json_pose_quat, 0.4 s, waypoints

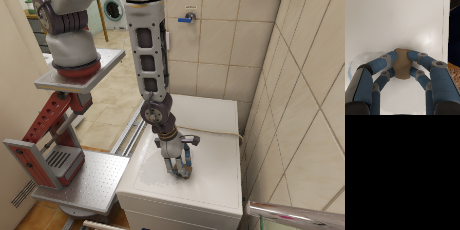R 624 -222 832, 29 -1 -96, -3 -100 0, 19, tips 18 -17 147, 18 18 148, -18 18 149, -18 -18 149. Camera 692 -636 1397, -18 76 -63, 98 21 -2
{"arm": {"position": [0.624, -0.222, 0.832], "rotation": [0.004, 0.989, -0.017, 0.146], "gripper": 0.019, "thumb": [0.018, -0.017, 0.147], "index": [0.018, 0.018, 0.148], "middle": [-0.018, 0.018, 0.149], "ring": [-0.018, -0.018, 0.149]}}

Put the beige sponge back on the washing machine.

{"arm": {"position": [0.617, -0.120, 0.831], "rotation": [0.003, 0.989, -0.017, 0.146], "gripper": 0.005, "thumb": [0.018, -0.014, 0.146], "index": [0.018, 0.014, 0.147], "middle": [-0.018, 0.011, 0.147], "ring": [-0.018, -0.012, 0.147]}}
